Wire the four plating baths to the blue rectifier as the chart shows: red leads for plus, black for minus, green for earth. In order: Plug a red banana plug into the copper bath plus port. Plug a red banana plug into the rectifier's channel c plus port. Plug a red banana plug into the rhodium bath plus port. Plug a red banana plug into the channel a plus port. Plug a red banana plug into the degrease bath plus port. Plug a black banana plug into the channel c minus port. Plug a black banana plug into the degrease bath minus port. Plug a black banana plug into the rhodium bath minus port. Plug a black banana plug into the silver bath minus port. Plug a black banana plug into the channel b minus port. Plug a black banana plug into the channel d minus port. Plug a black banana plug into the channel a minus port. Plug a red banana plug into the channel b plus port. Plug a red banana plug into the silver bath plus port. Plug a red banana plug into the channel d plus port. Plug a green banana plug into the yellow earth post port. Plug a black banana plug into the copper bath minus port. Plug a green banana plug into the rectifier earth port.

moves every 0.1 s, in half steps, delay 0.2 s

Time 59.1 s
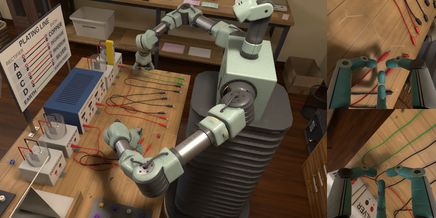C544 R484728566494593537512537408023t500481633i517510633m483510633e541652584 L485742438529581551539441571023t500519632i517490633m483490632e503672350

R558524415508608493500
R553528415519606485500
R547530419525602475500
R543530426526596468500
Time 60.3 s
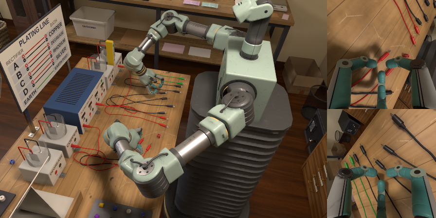C544 R507740534557581510420558486023t500481633i517510633m483510633e521655564 L485742437529581551539441571023t500519632i517490633m483490632e503672350

L503498499
R503498499
hold
hold
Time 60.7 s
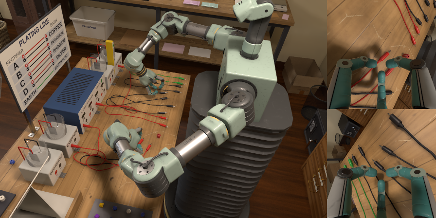C544 R507742533558581508420558489023t500481633i517510633m483510633e522657564 L485742437529581551539441571023t500519632i517490633m483490632e503672350

R513512500 L508512511500502500500
R521526502 L514526521
R526532502 L517534524
R523528503t500505500i496498500m504498500 L512528520t500496500i497502500m503502500
R517518502 L509518514t500495500i496503500m504502500
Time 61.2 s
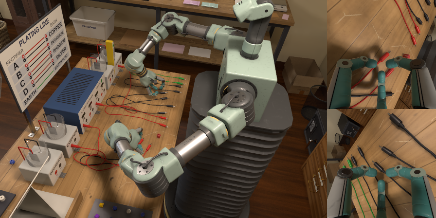C544 R509744533558581508420558489023t500481633i517510633m483510633e522658565 L486744439529581551540441570023t500519632i517490633m483490632e503674351

R511510501t500505500i495497500m504498500 L505510507i496503500m504502500
R506506501t500504500i495497500m505498500 Lt500496500i496502500m504502500
R504504500501500498500t500504500i495498500m504498500 L504504502t500496500i496502500m504502500
R504504502t500505500i495498500m504498500 L504504502t500496500i495502500m504502500
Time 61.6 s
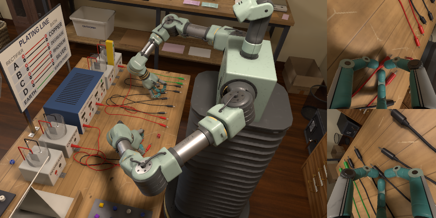C544 R511748533558581508420558489014t500485633i513507633m486507632e523660566 L487747441529581551540441570014t500515632i514493632m486493632e502676353

R504506502t500499500i495498500m501500500 L504506502t500501500i495502500m504502500
Ri495497500 Lt500501500i499500500m501500500
Rt500502499i497498498m503499498 Lt500498498i496501497m504501497
R505506503t500505498i496498496m506499497 L504506502t500496498i495501496
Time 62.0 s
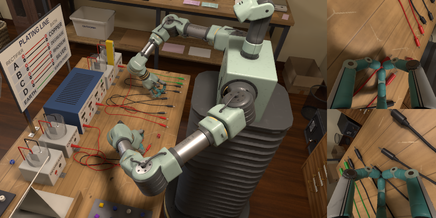C544 R511748533558581508420559489007t500488633i509505633m489506633e523661565 L487748441529581551540441570008t500512632i511495633m489495633e502676353

hold
hold
Ri495498496 Lt500498500m505501498
hold
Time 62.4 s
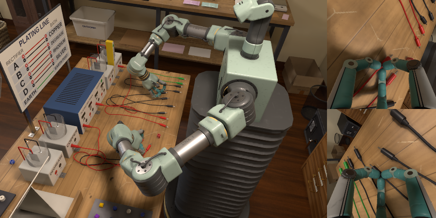C544 R511748533558581508420559489006t500488632i508504633m489505633e523661565 L487748441529581551540441570006t500512631i510496632m489496632e502676353

hold
R506500501 L503496499500504500500
R504492500498498499500 L501486498499508502500
R503482499499490502500t500501501 L498474495496524503500
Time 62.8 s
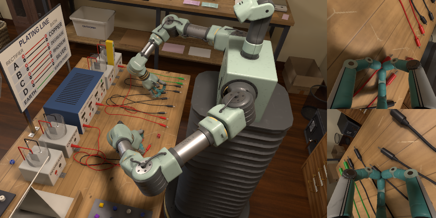C544 R511748533558581509420559489005t500489631i508504633m489505633e523661565 L487748441529581551540441570006t500511630i510496632m490496632e502676353

R499472497498482504500i494498495m506498496 L495464488495540504500i495501497m506501496
R494464495498470508500i493498494m507497495 L490458481491558509500t500499500m506502495
R489460492496462512500t500502499i492498494m507497495 L484456471488574514500t500498499i494502496m507502495
R482460491492454519500t500504497i493497495m508497495 L476456460484588521500t500496498i493503495m507503495
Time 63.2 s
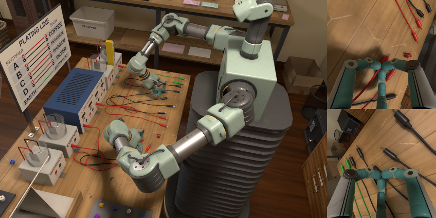C544 R511745533557582512420558484005t500490632i508504633m489505633e523659565 L486744440535582545551443565005t500510631i510495632m490496632e500674355

R476462490491448522500t500505497i492496495m509496495 L470460453484598526500i492504495m508503495
R472462490487442525500i491496494m509496494 L466462444485602528500t500495497i491504494m509504494
R467464490484436526500t500504498i491496493m510496493 L462464439490604528500
R464464488481432524500t500504498i490496493 L458468433495606527500i491504494
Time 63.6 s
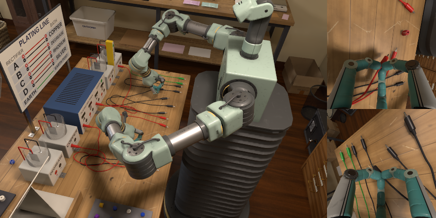C544 R507740532543587522422548461002t500492630i508503632m490504632e522654566 L482738433540590519583455535004t500509631i509495632m491496632e494668362

R459466488480428521500 L455470431500608522500t500497499
R454468485483426516500 L453474430501608516500
R450472483486424509500m510496493e502518501 L450476431502608510500
R448476479493424505500 L448480432500610504500
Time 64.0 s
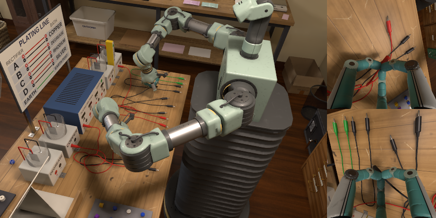C544 R500734530522594525439533428002t500493630i508503633m490504632e525652569 L475733421530595495593469480002t500507629i509496632m491496632e492663364

R447480477499424502500 L447482434496610498500
R445484471507424499500 L447486438491610495500e496516512
R444486469514424498500 L446488444488608494500e493520517
R443488463521424499500 L445492449481608492500e495528518
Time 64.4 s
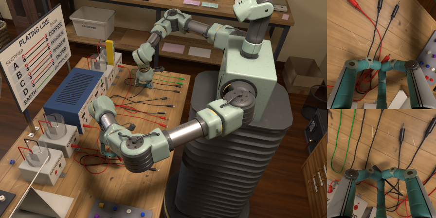C544 R490731527508596527474528408002t500493630i508503633m490504632e524654568 L465730409520596479564471429002t500507630i509496632m491496632e492662364

R443492459523426503500 L445494453478608495500
R442496456527428505500 L449496460472608497500
R444500452529428509500 L449500464470606500500
R443504450529428513500 L450502470470606505500
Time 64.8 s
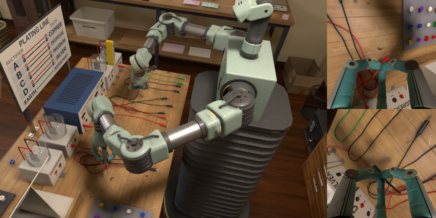C544 R480729521494592538515539409002t500493630i508503633m490504632e518656559 L455730400505592462511462408002t500507630i509496632m491496632e492666365

R441506449527428517500 L450504471472606510500
R441510449525428517500 L449506473474606516500
R440512451522428518500 L448508475476606519500
R439514452518428521500 L449512478481606519500
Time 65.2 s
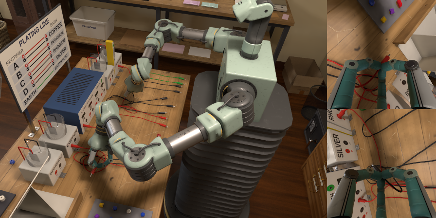C544 R469730514471584546546554430002t500493630i508503633m490504633e513660550 L445730395475585453460447425002t500507630i509496632m491496632e495673363

R440516455514430521500 L449512478484606521500
R445516462509434518500 L448514479490606519500
R448516470506438514500 L448514482494604520500e576506420
R454516480503446511500 L451514486497596514500e567508436
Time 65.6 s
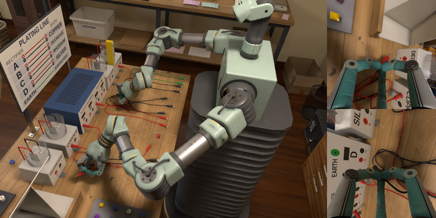C544 R458733505445575537562566458002t500493630i508503633m490504633e513668547 L435733391443577470432436464002t500507630i509496632m491496632e505680352

R458516489503454508500 L455514488500584513500
R464516495500464504500 L459514492502566510500
R469516499500476504500 L464514495501546507500
R474512502499486502500 L470510500503528504500
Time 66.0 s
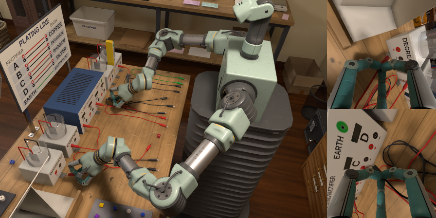C544 R449736501433571521568571480002t500493630i508503633m490504633e515672550 L426736390430572502428430503002t500507630i509496632m491496632e516681340

R479506505 L476504503
R484500505 L484498505
L489496503
R495496502i490495493 L495496502
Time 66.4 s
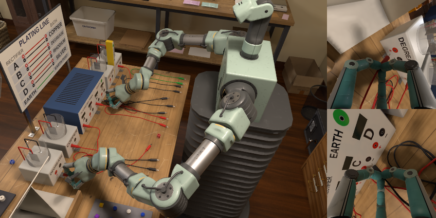C544 R445738501431570515569571486002t500493630i508503633m490504632e516673551 L422738390430570514431429514002t500507630i509496632m491496632e516680339

L498496504
R499496502
hold
hold
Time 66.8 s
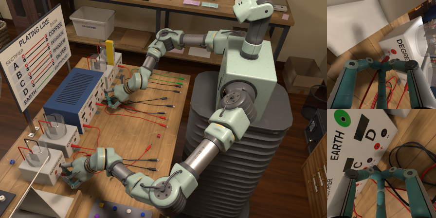C544 R443738501430570515569571486002t500493630i508503633m490504633e516673551 L420738390430570514431429514002t500507630i509496632m491496632e516680339

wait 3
L502496505
R503498504
hold
hold
L504496502
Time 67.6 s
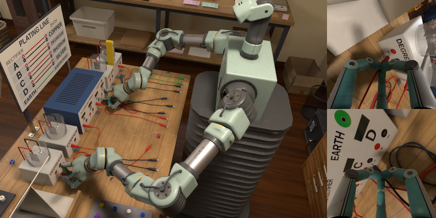C544 R443738501430570515569571486002t500493630i508503633m490504633e516673551 L420738391430570514431429514002t500507630i509496632m491496632e515680340

hold
hold
R500500500500506509500 L502498501500500509500
R498502499501510516500 L499498502502500517500
R496502500501510516500 L496500503502500517500
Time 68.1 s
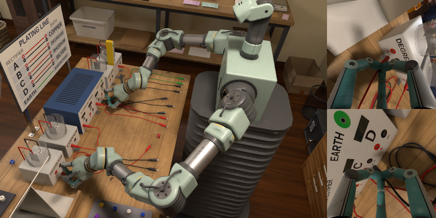C544 R443738502430570515569571486002t500493630i508503633m490504633e516673551 L420738391430570514431429514002t500507630i509496632m491496632e515680340

R495498502 L494498503
R491498504 L491496504
R487498504 L487496504
R483498507 L483496507
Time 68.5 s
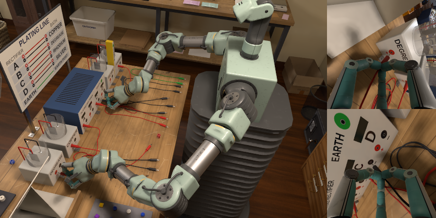C544 R442738502426565519563576483002t500493630i508503633m490504633e516676550 L418738391425564515437423513002t500507630i509496632m491496632e517682339

R478496507 L481496506
R476494508 L478494507
R472492510 L475492505
R469492511 L471494508
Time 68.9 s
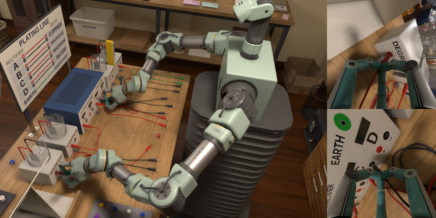C544 R439739502426565519563576483002t500493630i508504633m490505633e516676549 L416738391425564515437423513002t500507629i509496632m491496632e515683341

R469494511502502501500 L473494508
R471494512 L476494508
Lm510505494
hold
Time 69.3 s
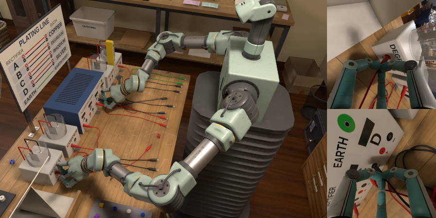C544 R437738502427565519563576483002t500494629i508505632m491506632e515675548 L413738392425564515437423513002t500506629i509494632m491495632e513683343

Li490506494
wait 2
R495496504 L498496504
R507496499 L509496500
R510498498 L511496501
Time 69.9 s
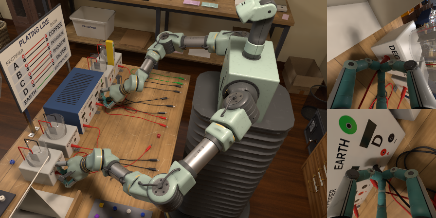C544 R436738503427565519563576483002t500494629i508505633m491507632e515675547 L413738392425564515437424513002t500505629i509494632m491494632e512683344

L509496500i491506494m509505494
Rt500499500i494497495m506496496 Lt500501501i494503496m506503496
R504496500t500496501i499500497m501499498 L504494502t500504502i499500498m501500498
R506494501t500488503i508506500m493504500 L506494501t500512503i507495500m493495500
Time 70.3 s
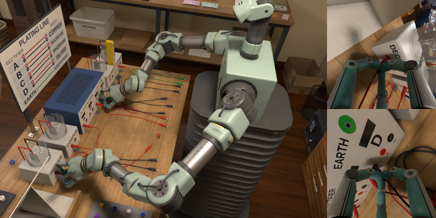C544 R437738503426565519563576483002t500493630i508504633m491505632e515675548 L413738392425564515437423513002t500507629i509495632m491496632e514683342

R509492500i509507500m492505500 L511492501500498500500t500513503i508494500m492494500
R519486499500506500500t500492501i508506501m491506501 L521486499500492500500t500510502i508495501
R529480497498512499500i504502500m492505502 L531476501499484497500t500503501i504498501
R543472500497526496500t500499500i501500500 L545470501500464496500t500500499
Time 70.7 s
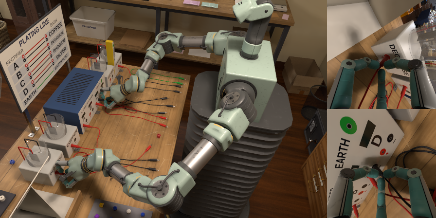C544 R437737503426565520562576483015t500483633i514508632m488507631e515675548 L414738392425564515437423513016t500517632i514492632m486492632e514683342

R551468506497540494500 L557466503500446491500t500499499i499500500
R561468516495554488500m501499500 L567466506500426487500t500499500i499500500e466502534
R567470524492566485500m502498500e484486467 L572466509503414481500e441478548
R575470533486574479500e481474472 L578468511506404476500e426466563
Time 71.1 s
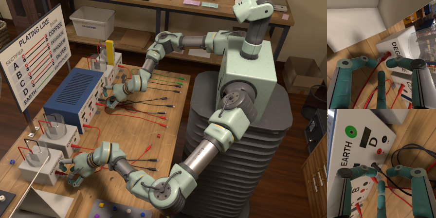C544 R442735502429566525561575477025t500480633i517510632m481511633e515675547 L419735391425566506435425505024t500520633i517490633m483490632e515683341

R581472540481582476500m502499500e482460482 L583470510510398472500e424466571
R585476545473586474500 L586474509517396468500
R586480547468588474500 L587476510524394467500
R586484547462590478500 L587482514532394469500
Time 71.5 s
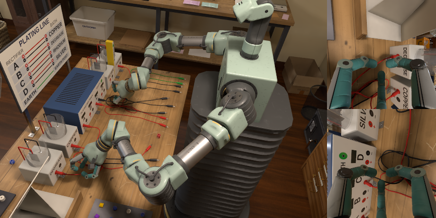C544 R455730508452575545553566447024t500480633i517510632m482510633e512672544 L433730391441576471434434464023t500519633i517490633m483490632e506679349

R586488547460590481500 L588486517536394474500
R586494543459592488500 L590492522537392481500
R586498538463592494500 L593498529534390486500
R585504531469594499500 L596504537529386492500
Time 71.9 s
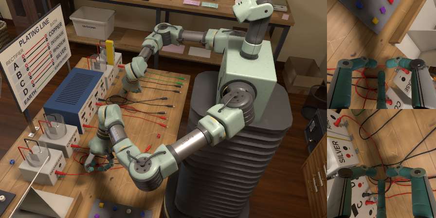C544 R470728515485588544525547415023t500480633i517510632m483510633e513663549 L448728392477589460459454422023t500519633i517490633m483490632e499673356

R586512525477596501500 L598508545522386498500
R584518517491596500500e524492540 L598514554512384499500
R580522510503596495500e512492520 L598518558501386498500
R577524504514594487500 L595522564489386490500
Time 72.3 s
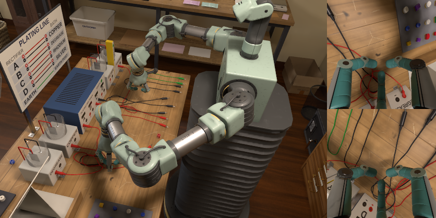C544 R484729520505596529477529407023t500480633i517510632m483510633e519658560 L464729397503596471513471405023t500519633i517490633m483490632e498666354

R571526503522592480500 L591524563482388482500
R563526501526586473500 L584526560479392471500
R555528502525580470500 L578528554479396467500
R547526504518572469500 L566526546485404465500e492524523
